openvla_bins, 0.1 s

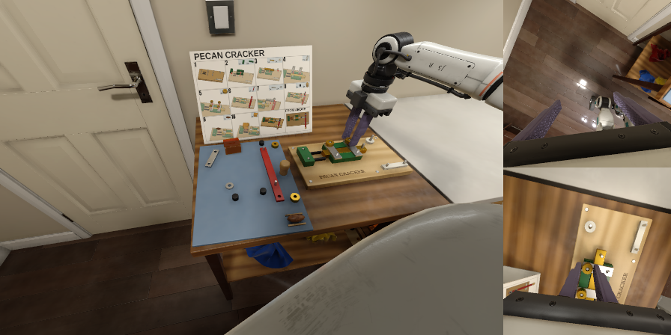R 326 -96 623, 0 69 72, 24 70 -67, 30. L -440 182 171, 0 69 72, 66 -54 52, 128. Base. Head -29 46. Camera 440, 0 -70 -72

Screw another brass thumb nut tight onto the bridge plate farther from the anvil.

128 128 128 127 99 98 60 128 128 128 128 128 128 255 128 128 128 128 128
